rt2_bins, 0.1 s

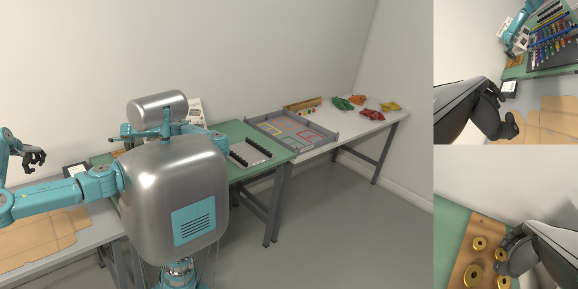R 646 -46 28, 0 0 -100, 87 -49 0, 34, tips 15 23 124, 24 71 125, 6 71 125. L 401 419 228, 0 1 -100, -71 71 1, 16, tips 17 -25 106, 17 -69 108, 6 -43 74. Base. Camera -826 427 970, 70 -51 -50, -57 -82 5

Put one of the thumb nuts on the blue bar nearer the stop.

0 128 129 127 128 128 128 166 128 128 128 128 128 128 128 128 128 128 128 128 128 128 128 213 128 128 128 128 128 128 128 128 128 128 128 128
